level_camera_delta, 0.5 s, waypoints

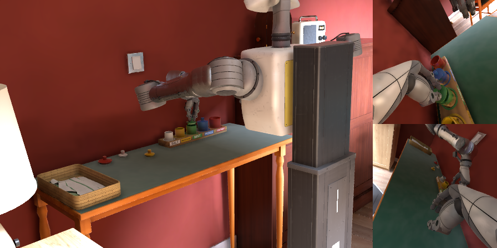R 292 449 2058, 0 100 0, -98 0 -21, 28, tips 15 28 134, 25 73 135, 7 73 135, -11 43 71. L 3 493 2087, -7 100 5, -59 0 -81, 5, tips 16 -38 134, 26 -58 135, 6 -61 136, -12 -47 60. Base. Camera 596, -1 24 97, 100 4 0

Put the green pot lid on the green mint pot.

R500500500500500500500t500500500i501501500m500500500r500500500 L498499498500500500495t499481493i498506498m499514493r500500500 B500500500
